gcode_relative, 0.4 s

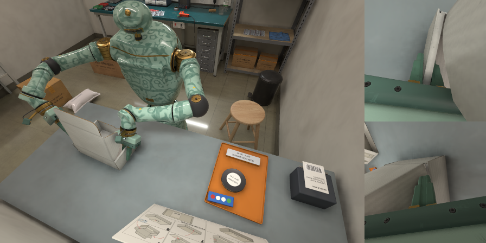R 616 -153 915, 18 64 -75, -3 -76 -65, 0. L 601 114 824, 49 -3 -87, -6 -100 0, 9. Base. Camera 886 516 1534, -61 -24 -75, -34 94 -3

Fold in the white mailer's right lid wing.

T1 G91 G1 X1.4 Y43.4 Z11.2 A-14.6 B-14.6 C-7.2 S0.0
T2 G91 G1 X0.0 Y0.0 Z0.0 A0.0 B0.0 C0.0 S0.0
